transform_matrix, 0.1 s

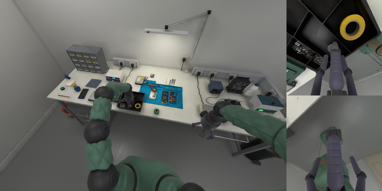R 378 -290 296, 0 0 -100, 0 -100 0, 102. L 638 274 53, 0 0 -100, -29 -96 -1, 42. Camera 51 16 956, 62 13 -77, 20 -98 0
right matrix: 1.000 0.000 -0.002 0.378 0.000 -1.000 0.000 -0.290 -0.002 0.000 -1.000 0.296; gripper: 0.102
left matrix: 0.957 -0.290 0.004 0.638 -0.290 -0.957 0.005 0.274 0.002 -0.006 -1.000 0.053; gripper: 0.042

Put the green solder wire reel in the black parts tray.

right matrix: 1.000 0.000 -0.001 0.378 0.000 -1.000 0.001 -0.290 -0.001 -0.001 -1.000 0.296
left matrix: 0.957 -0.291 0.001 0.636 -0.291 -0.957 0.004 0.232 0.000 -0.004 -1.000 0.081; gripper: 0.068
